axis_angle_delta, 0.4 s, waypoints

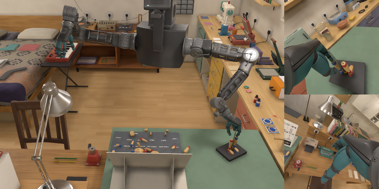R 479 -434 610, 0 0 -100, 100 0 0, 96, tips 15 -12 123, 21 106 124, 4 106 125, -13 107 122. L 343 546 132, 10 11 -99, -9 -99 -12, 14, tips 15 -27 124, 15 -67 125, 6 -44 74, -10 -40 66. Base. Camera 1705 370 1186, -82 -24 -52, -29 96 0

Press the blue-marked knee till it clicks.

right position: 0.0 0.0 0.0; thumb: 0.0 0.0 0.0
left position: 0.0 0.0 -1.2; rotation: -0.98 -0.05 0.19 0.1; gripper: 1.3; thumb: 0.0 0.0 0.0; index: 0.0 0.0 0.0; middle: 0.0 0.0 -0.1; ring: 0.0 0.0 0.0
base: 0.0 0.0 0.0
